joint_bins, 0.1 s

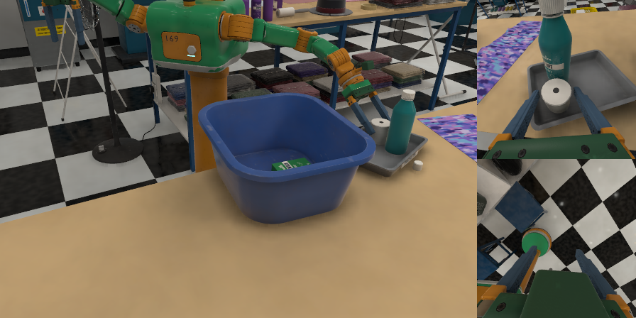R joints 142 45 -111 74 -60 115 -151, 346 -251 238, 0 0 -100, 0 -100 0, 80. L joints 111 128 -107 93 -127 43 31, 227 641 47, 46 63 -63, 81 -59 -1, 70. Torso joints 675. Camera 1315 581 553, -81 -26 -52, -31 95 1

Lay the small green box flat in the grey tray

128 128 128 128 128 128 128 255 128 129 129 129 128 128 128 222 128
